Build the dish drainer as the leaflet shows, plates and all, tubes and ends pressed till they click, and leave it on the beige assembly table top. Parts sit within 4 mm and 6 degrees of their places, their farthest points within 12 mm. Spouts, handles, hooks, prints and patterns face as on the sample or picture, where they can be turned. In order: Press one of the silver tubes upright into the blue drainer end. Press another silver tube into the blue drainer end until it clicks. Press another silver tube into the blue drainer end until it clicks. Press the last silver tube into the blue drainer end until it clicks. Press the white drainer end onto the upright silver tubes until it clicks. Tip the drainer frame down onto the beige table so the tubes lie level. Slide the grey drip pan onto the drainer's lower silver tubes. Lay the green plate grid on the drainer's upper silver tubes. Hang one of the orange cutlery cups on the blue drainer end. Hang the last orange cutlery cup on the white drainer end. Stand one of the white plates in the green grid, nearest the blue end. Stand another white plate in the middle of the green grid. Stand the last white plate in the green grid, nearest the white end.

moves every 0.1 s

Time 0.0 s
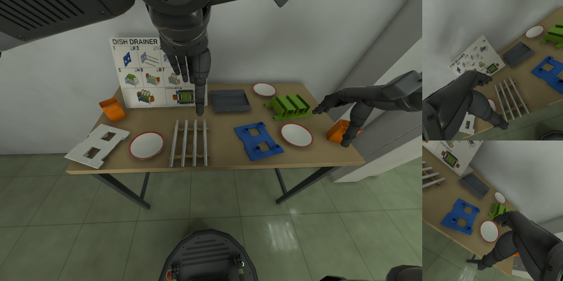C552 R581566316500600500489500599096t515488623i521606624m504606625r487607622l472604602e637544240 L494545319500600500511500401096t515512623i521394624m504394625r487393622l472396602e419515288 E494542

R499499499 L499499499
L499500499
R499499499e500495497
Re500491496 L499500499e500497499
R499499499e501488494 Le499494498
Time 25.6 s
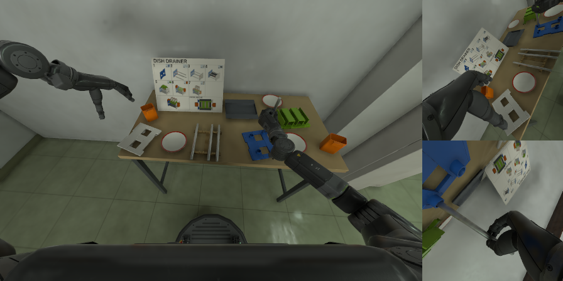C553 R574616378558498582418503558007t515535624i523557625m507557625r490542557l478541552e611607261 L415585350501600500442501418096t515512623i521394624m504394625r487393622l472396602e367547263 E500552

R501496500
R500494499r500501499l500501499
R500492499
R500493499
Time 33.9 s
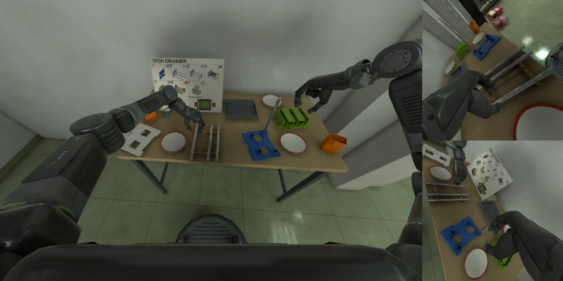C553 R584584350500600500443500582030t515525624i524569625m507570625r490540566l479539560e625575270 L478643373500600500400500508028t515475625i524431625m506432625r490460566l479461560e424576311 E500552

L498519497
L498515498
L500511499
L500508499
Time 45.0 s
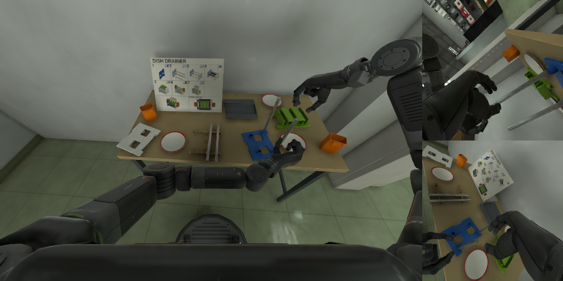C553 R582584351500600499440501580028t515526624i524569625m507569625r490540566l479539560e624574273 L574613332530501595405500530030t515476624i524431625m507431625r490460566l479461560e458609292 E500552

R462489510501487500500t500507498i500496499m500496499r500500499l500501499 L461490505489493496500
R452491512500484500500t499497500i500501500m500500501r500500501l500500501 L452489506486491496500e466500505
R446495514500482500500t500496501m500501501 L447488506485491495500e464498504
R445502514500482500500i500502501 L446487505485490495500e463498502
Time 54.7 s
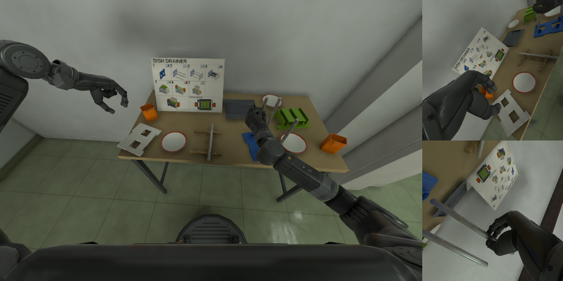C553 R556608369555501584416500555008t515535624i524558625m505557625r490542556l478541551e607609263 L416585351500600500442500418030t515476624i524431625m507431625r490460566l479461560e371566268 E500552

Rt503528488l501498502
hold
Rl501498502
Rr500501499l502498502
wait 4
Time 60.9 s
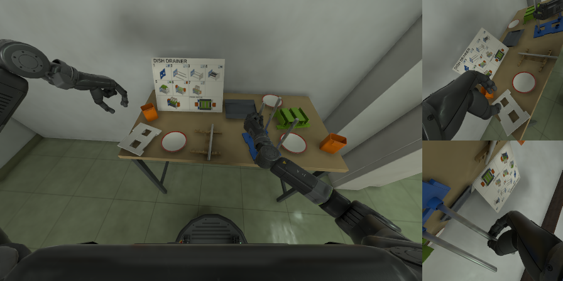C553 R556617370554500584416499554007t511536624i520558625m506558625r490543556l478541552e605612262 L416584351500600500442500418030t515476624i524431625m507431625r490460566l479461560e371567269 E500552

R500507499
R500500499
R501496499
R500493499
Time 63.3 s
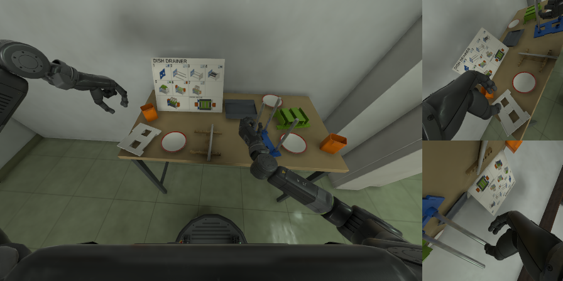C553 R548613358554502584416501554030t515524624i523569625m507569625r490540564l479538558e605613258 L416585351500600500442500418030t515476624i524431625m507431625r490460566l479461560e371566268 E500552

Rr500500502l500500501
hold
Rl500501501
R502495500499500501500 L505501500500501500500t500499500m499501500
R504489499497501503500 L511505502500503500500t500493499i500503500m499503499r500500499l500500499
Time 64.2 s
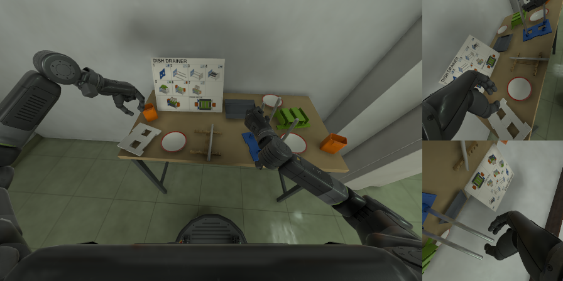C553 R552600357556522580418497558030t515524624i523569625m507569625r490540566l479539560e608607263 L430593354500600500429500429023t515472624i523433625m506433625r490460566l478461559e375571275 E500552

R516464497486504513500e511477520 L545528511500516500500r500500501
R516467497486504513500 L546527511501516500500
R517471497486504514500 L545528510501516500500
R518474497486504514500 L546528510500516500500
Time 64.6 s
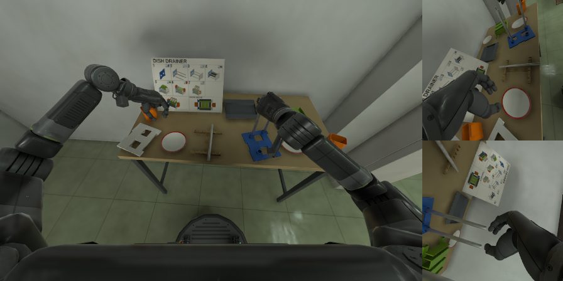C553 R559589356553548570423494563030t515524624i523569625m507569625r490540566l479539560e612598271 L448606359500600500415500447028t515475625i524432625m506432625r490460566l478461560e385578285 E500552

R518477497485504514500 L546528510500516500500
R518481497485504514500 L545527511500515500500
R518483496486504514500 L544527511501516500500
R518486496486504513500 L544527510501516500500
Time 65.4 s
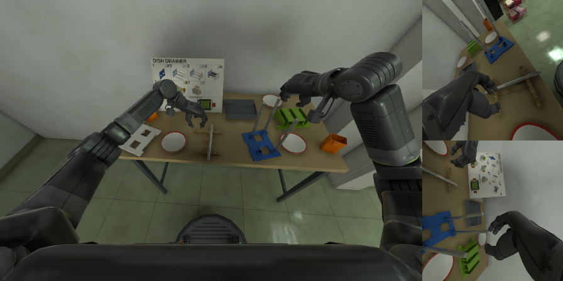C553 R573580352533587537433494574030t515524624i523569625m507569625r490540566l479539560e617587275 L485629368500600499401500490028t515475625i524432625m506432626r490460566l478461560e417587303 E500552

R518499498486504513500 L538523509501514500500
R517500498487504513500 L531519507501511500500
R516502498487504513500 L524514505501509500500
R515504498487504513500 L517511503501507500500
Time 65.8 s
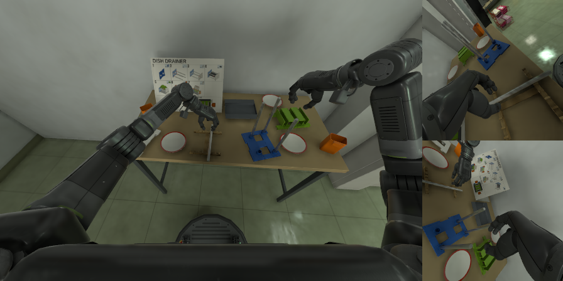C553 R580581351517597518438496578030t515524624i523569625m507569625r490540566l479539560e618585275 L497637371500600500400500505028t515475625i524432625m506432626r490460566l478461560e434586308 E500552

R513504498488504512500 L511507502500505500500
R511505498489503510500 L507504502
R508504499492502507500 L503502501500501500500
R505503499494502505500 L501500499
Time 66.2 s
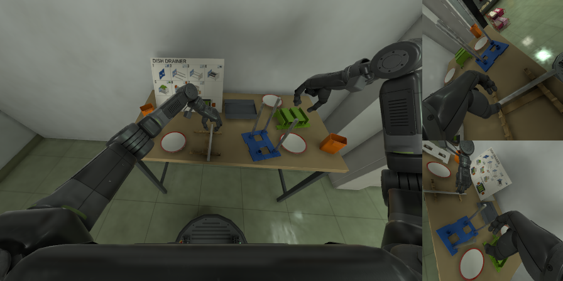C553 R584584350504600504442499581030t515524624i523569625m507569625r490540566l479539560e618584275 L500639372500600500400500509028t515475625i524432625m506432626r490460566l478461560e441585310 E500552

R503501499496501504500
R502500499497501503500
R501500499
hold
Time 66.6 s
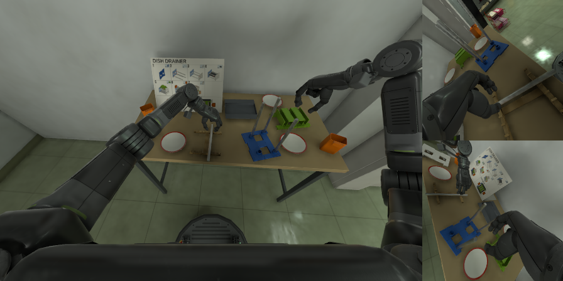C553 R585584350500600500443500582030t515524624i523569625m507569625r490540566l479539560e618584275 L500639372500600500400500509028t515475625i524432625m506432626r490460566l478461560e441585310 E500552

hold
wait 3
R497498498 L498499500
L497499500
hold
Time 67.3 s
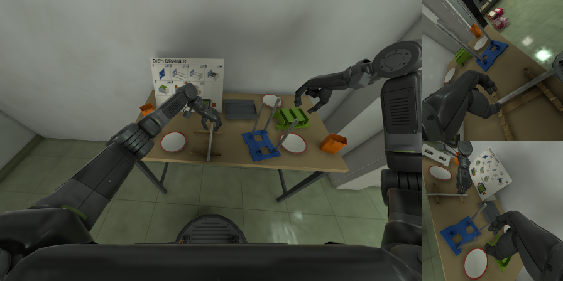C553 R584584350500600500443500582030t515524624i523569625m507569625r490540566l479539560e618585275 L499639372500600500400500509028t515475625i524432625m506432626r490460566l478461560e441585310 E500552

hold
hold
L499505498
L499511498501500499500
L499518498
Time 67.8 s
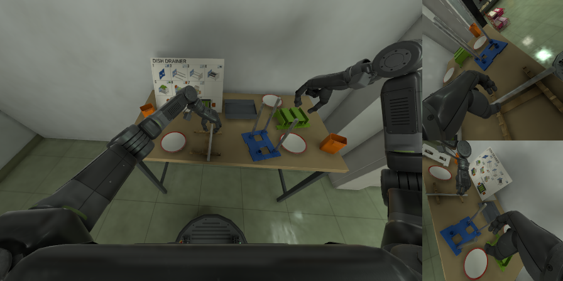C553 R584584350500600500443500582030t515524624i523569625m507569625r490540566l479539560e618585275 L499642372500600500400500509028t515475625i524432625m506432626r490460566l478461560e441586309 E500552

L500519499
L500518499
L500513498
L499511499
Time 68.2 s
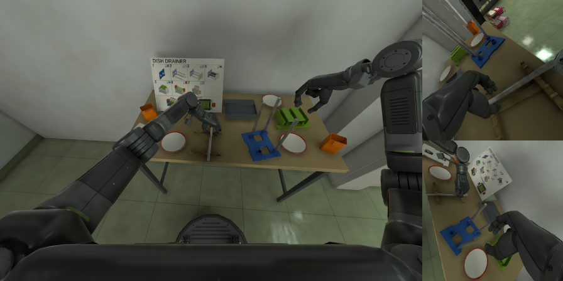C553 R584584350500600500443500582030t515524624i523569625m507569625r490540566l479539560e618585275 L499650372500600500400500509028t515475625i524432625m506432626r490460566l478461560e444588308 E500552

L499508499
L499504499
hold
L499499499
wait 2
Lt500494500i500504500m500505500
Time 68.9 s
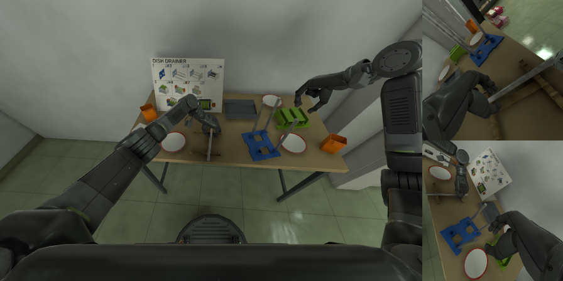C553 R584584350500600500443500582030t515524624i523569625m507569625r490540566l479539560e618585275 L500652372500600500400500509028t515475625i524432625m506432626r490460566l478461560e446588308 E500552

hold
Lt500494500i500504500m500506500
Lt500495500i500504500m500506500
Lt500495500i500504500m500506500
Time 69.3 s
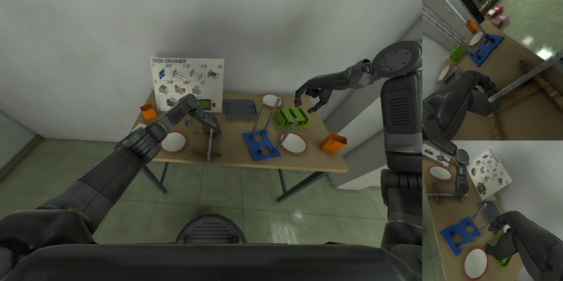C553 R584584350500600500443500582030t515524624i523569625m507569625r490540566l479539560e618585275 L500652372500600500400500509015t515468625i524436625m506439626r490460566l478461560e446588308 E500552

Lt500495500i500504500m500506500
Lt500500499i500505500m500501499
Lt500500499
hold
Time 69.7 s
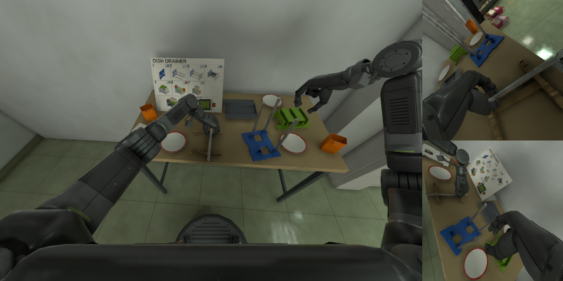C553 R584584350500600500443500582030t515524624i523569625m507569625r490540566l479539560e618585275 L500652372500600500400500509012t515468625i524441626m506441625r490460566l478461560e446588308 E500552

Lt501486497i499503499m500507498r500500499l501500499
Lt502476492i498508497m499512496r500500497l501500497
Lt503469487i498512494m499515493
L499495499i498513494r500500497l501500497
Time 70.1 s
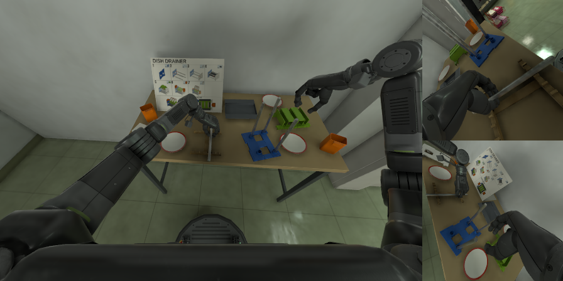C553 R584584350500600500443500582030t515524624i523569625m507569625r490540566l479539560e618585275 L500652372500600500400500509008t515465624i524441625m506442626r490460564l479461558e446588308 E500552

L499489499t503472488r500500497l501500497
L501478498501500500500m499515492r500500497e485497502
L504466497504499499500r500500497l500500498e476498501
L508457493508498499500r500500497l500500498
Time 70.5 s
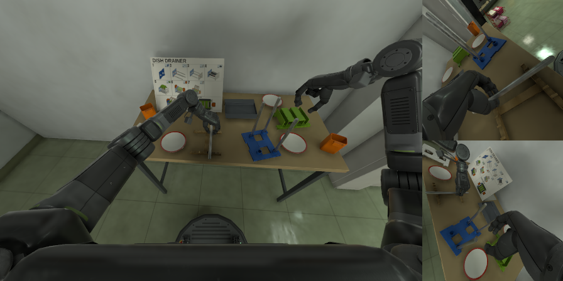C553 R584584350500600500443500582030t515524624i523569625m507569625r490540566l479539560e618584275 L500643371501600503400500508008t516465624i524441625m506442625r490460560l479461555e440587308 E500552

L514453489514498499500
L520454485517498499500r500499498l500499498
L523457484518498498500
L524461484519498498500
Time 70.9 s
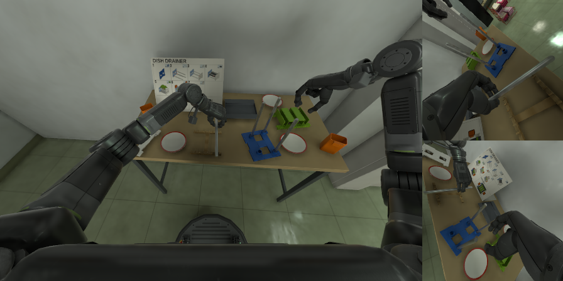C553 R584584350500600500443500582030t515524624i523569625m507569625r490540566l479539560e618584275 L508626368501597524400500505008t516465624i524442625m506442625r490460558l479460552e429588307 E500552

L525465484519498499500r500499499l500499499
L526469484519499499500
L527472484519499499500
L527477483519499498500t502472488r499499499l500499499
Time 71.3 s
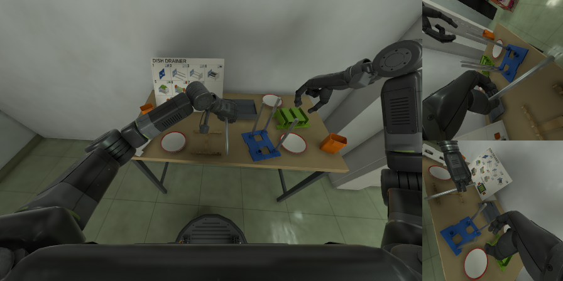C553 R584584350500600500443500582030t515524624i523569625m507569625r490540566l479539560e618584275 L518613363502587550400500503008t516465624i524442625m506442625r490459557l478459551e427588306 E500552

L528481483519499498500
L528485483519499499500
L528488484519499499500
L528491484519499499500
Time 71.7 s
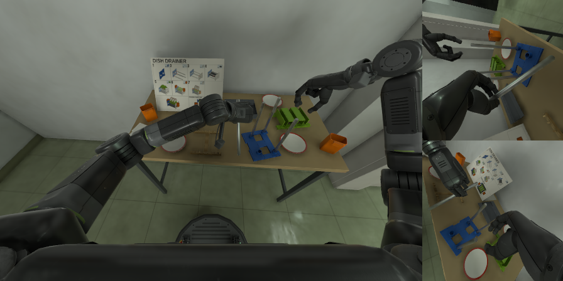C553 R584584350500600500443500582030t515524624i523569625m507569625r490540566l479539560e618584275 L530606357502571571400502502008t516465624i524442625m506442625r490458556l478458551e433591306 E500552

L527493484520500499500
L527496484520500499500
L526498485520500500500
L526501485519500500500
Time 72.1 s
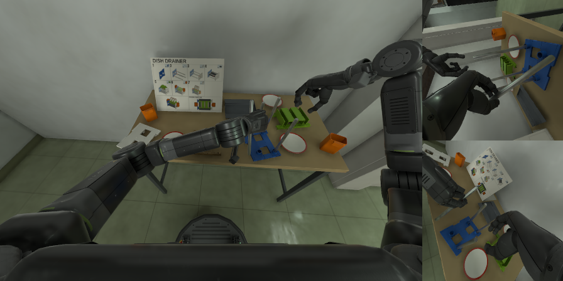C553 R584584350500600500443500582030t515524624i523569625m507569625r490540566l479539560e618584276 L542603351503548587400502502008t516465624i524442625m506442625r490458556l478458551e442598302 E500552

L525503486519500500500
L525505487519500500500
L524507487520501500500e519512488
L522508488519501500500e516506493
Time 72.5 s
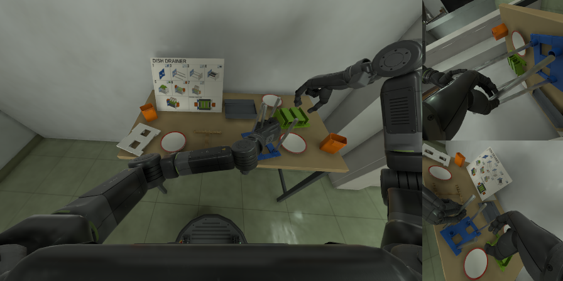C553 R584584350500600500443500582030t515524624i523569625m507569625r490540566l479539560e618584276 L553605347503524597400501503008t516465624i524442625m506442625r490458556l478458551e450605297 E500552

L519509489518501500500e514504495
L516507491516501500500e513505494
L511505493512501500500
L506502496507501500500
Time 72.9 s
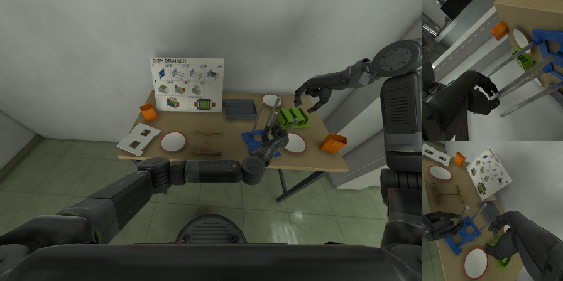C553 R584584350500600500443500582030t515524624i523569625m507569625r490540566l479539560e617584276 L560607343504502600400500504008t516465624i524442625m506442625r490458556l478458551e455606294 E500552

L501501498
hold
hold
hold
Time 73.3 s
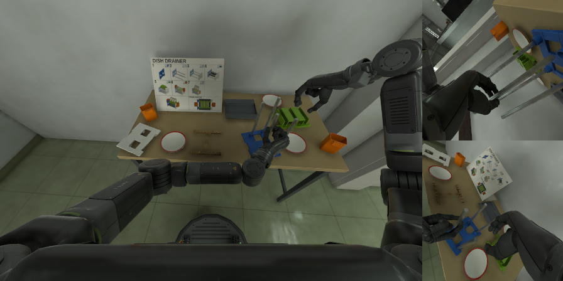C553 R584584350500600500443500582030t515524624i523569625m507569625r490540566l479539560e618584276 L560608343505500600400500505008t516465624i524442625m506442625r490458556l478458551e456607294 E500552

Lm499516492r500499500l501502502
hold
Ll501502502
Lm501515492l502502502
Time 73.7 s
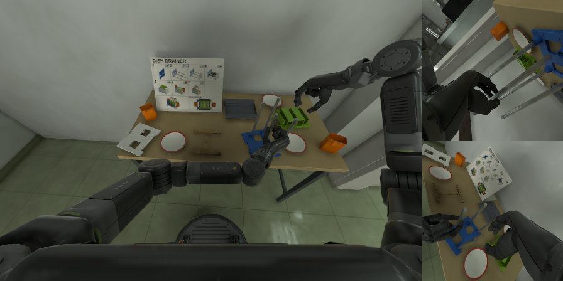C553 R584584350500600500443500582030t515524624i523569625m507569625r490540566l479539560e617584276 L560608343505500600400500505007t516465624i524442625m504443625r490457557l479461553e455607294 E500552

hold
Lt501472488
hold
hold
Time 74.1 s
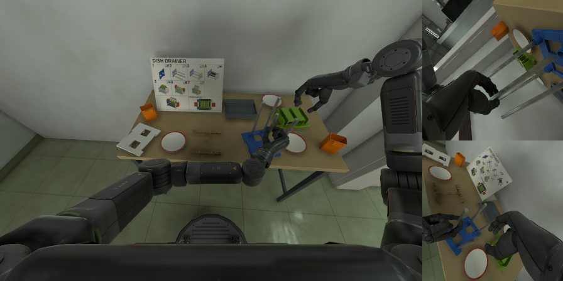C553 R584584350500600500443500582030t515524624i523569625m507569625r490540566l479539560e617584276 L560608343505500600400500505008t516465625i524442625m508443625r490457557l480462554e455607294 E500552

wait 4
L500499500502500501500
L500500500503500501500
L500502500503500501500
L500505499
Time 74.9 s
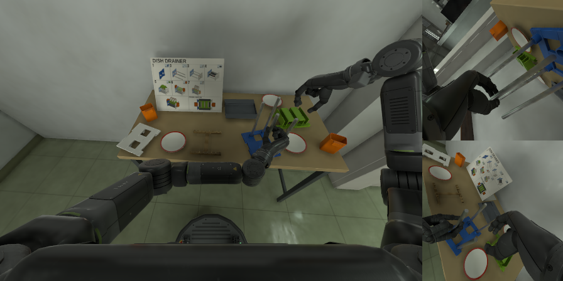C553 R584584350500600500443500582030t515524624i523569625m507569625r490540566l479539560e617584276 L560608343505497600400499505008t516465625i524442625m508443625r490457557l480462554e456607294 E500552

L499507499
L499509499
L499509499
L499508499
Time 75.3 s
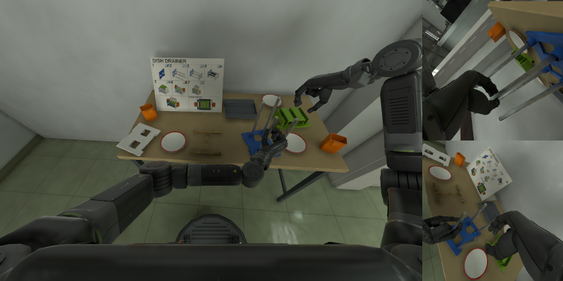C553 R584584350500600500443500582030t515524624i523569625m507569625r490540566l479539560e617584276 L561612343505496600400499505008t516465625i524442625m508443625r490457557l480462554e456608292 E500552

L499504499
hold
hold
hold
L499502500t501483495i498505499m498508497r500502508l499499505
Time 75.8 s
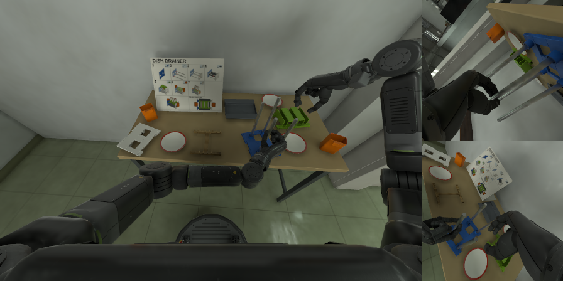C553 R584584350500600500443500582030t515524624i523569625m507569625r490540566l479539560e617584276 L561614343505496600400498505008t516465625i524442624m508443625r490457557l480462554e456609292 E500552

L499506500t503467485i497513495m497515492r500502506l499498503
L499509499t506455474i496520491m497522488r500501501l500498500
L499509499m497523487
L499512499i496521490l501499498
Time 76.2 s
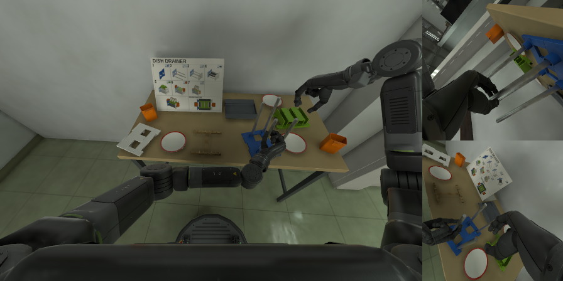C553 R584584350500600500443500582030t515524624i523569625m507569625r490540566l479539560e618584276 L561615344505495600400499505007t514464624i523442625m506442626r490459560l479460555e456610291 E500552

L498514499m499523486r500499497l500499498
L498514500i495519491m498523487l500500498
L497513500
L497506500r500499498l500499498
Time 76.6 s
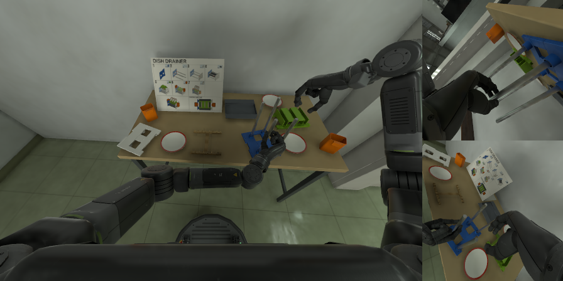C553 R584584350500600500443500582030t515524624i523569625m507569625r490540566l479539560e618585276 L561616344505494600400500505007t512465624i524443625m506443626r490458558l478460553e457610291 E500552

L498499500
L498494500e499495505
L498492500
L498491500
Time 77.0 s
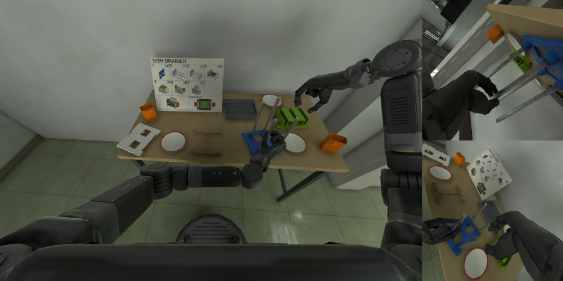C553 R584584350500600500443500582030t515524624i523569625m507569625r490540566l479539560e617584276 L561615343505497600400499505007t514464624i524442625m506442626r490457556l478458551e456609292 E500552

L498492499
hold
Lt506456474i496520490
hold
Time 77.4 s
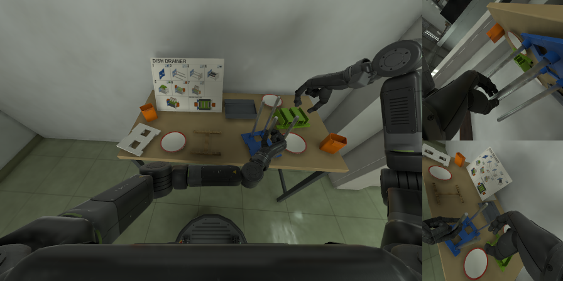C553 R584584350500600500443500582030t515524624i523569625m507569625r490540566l479539560e617584276 L560613343505497600400498505007t514464624i524442625m506442626r490457556l478458551e456608292 E500552

hold
hold
L499500499t502476490i498510496m499512494
L499503499t501500500i500501500m500501500
L499505499t500501500i500499500m500499500
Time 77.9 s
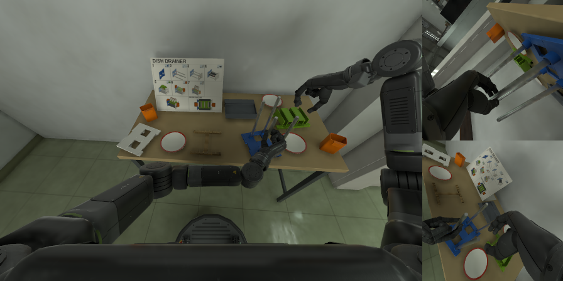C553 R584584350500600500443500582030t515524624i523569625m507569625r490540566l479539560e617584276 L560614343505496600400499505009t514466625i524441625m506442626r490457556l478458551e456609292 E500552

L499504499t500501500i500499500m500499500
L499502499t499501500i500498500m500498500
L499500498i500497500m500497500
L499500493t500508499i500491500m500491499r500501502l500501501
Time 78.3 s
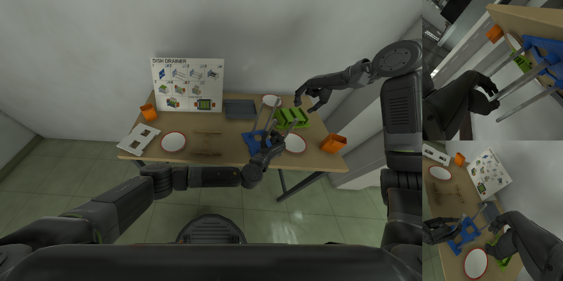C553 R584584350500600500443500582030t515524624i523569625m507569625r490540566l479539560e617584276 L561615343505496600400499505014t514468625i524439625m506439626r490457556l478458551e456609291 E500552

L499499485t500510499i500490500m500491499r500502506l501503503
L498497476t501507499i500494500l501502505
L498494470r500501503l500501503
L498494473r500500502l500500502
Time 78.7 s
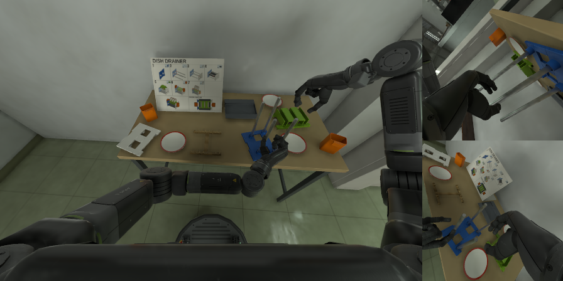C553 R584584350500600500443500582030t515524624i523569625m507569625r490540566l479539560e617584276 L560615335505496600400499505031t515476624i524430625m506431625r490459562l479461556e455612289 E500552

L498495479t500499500r500500502l500500502e502503496
L498496489
Lr500500502l501500502
Lr500500502
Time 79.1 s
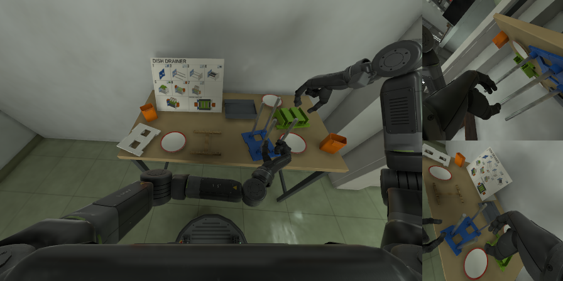C553 R584584350500600500443500582030t515524624i523569625m507569625r490540566l479539560e617585276 L560613330505496600400499505030t515476624i524430625m506430625r490459564l478461558e455613288 E500552

Ll500500502
hold
L495500501499499500500t500507501i499494501m500494500l500500501
L487500502497498498500t500512501i499488501m500488500
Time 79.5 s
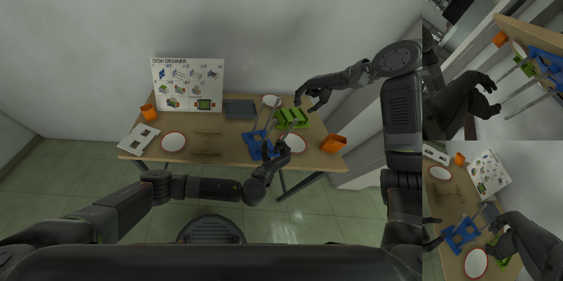C553 R584584350500600500443500582030t515524624i523569625m507569625r490540566l479539560e617585276 L559614330504497600400499504037t515479624i524427626m506427625r490459566l478461560e455613288 E500552

L475502505494496496500t500514500i500487500m500487500
L463503508490494494500m500491500
L454504511487492493500e468506496
L449504512486491492500e464504495
